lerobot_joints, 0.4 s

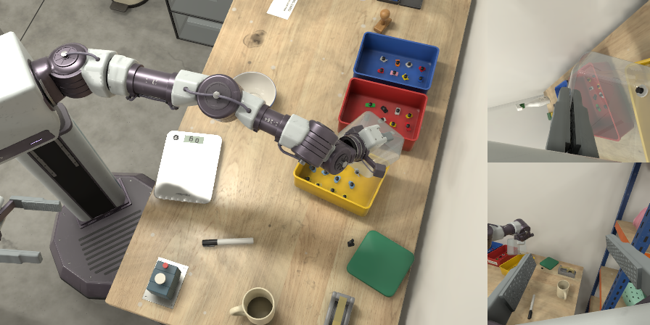R joints 90 28 -37 128 -65 -22 -77, 482 66 1457, 51 86 -8, 82 -45 36, 104. L joints 94 53 -116 27 -61 -33 -123, 486 836 1109, -8 84 -53, -15 -54 -83, 2. Torso joints 818. Camera 947 311 2401, -40 12 -91, 44 89 -8
{"right_j1.pos": 89.9, "right_j2.pos": 27.8, "right_j3.pos": -36.9, "right_j4.pos": 128.2, "right_j5.pos": -64.8, "right_j6.pos": -21.9, "right_j7.pos": -77.0, "right_grip.pos": 100, "left_j1.pos": 93.9, "left_j2.pos": 53.4, "left_j3.pos": -116.1, "left_j4.pos": 27.3, "left_j5.pos": -61.2, "left_j6.pos": -33.1, "left_j7.pos": -123.4, "left_grip.pos": 2, "t1.pos": 817.6}

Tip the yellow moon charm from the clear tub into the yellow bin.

{"right_j1.pos": 89.9, "right_j2.pos": 27.9, "right_j3.pos": -36.9, "right_j4.pos": 128.3, "right_j5.pos": -64.8, "right_j6.pos": -21.9, "right_j7.pos": -76.9, "right_grip.pos": 100, "left_j1.pos": 89.1, "left_j2.pos": 50.8, "left_j3.pos": -126.7, "left_j4.pos": 36.5, "left_j5.pos": -56.1, "left_j6.pos": -45.9, "left_j7.pos": -122.8, "left_grip.pos": 0, "t1.pos": 817.7}
